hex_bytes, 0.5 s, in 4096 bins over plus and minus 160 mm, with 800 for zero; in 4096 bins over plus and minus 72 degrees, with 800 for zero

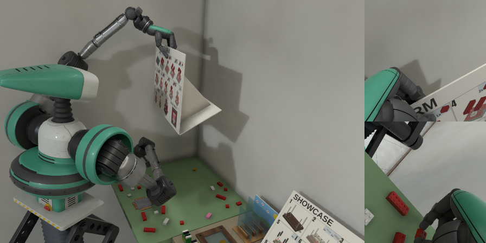R -270 832 1267, -16 93 33, -90 0 -43, 4, tips 15 34 125, 16 60 126, 7 44 66, -10 41 58, -21 41 53. L -46 204 1207, 28 92 -29, -95 22 -21, 0, tips 15 -35 124, 21 -48 125, 4 -46 123, -12 -44 121, -28 -49 109. Base. Camera 878, 1 38 92, 100 -3 0

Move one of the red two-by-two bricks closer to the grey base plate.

A217488BD7FA80C7DAFFF8027F37FE8018038038007FD7E67F47FE7EE7F98167F7800800800800800800FFF8008008008008008007FF7EB8147FC8097EE800800800800800800
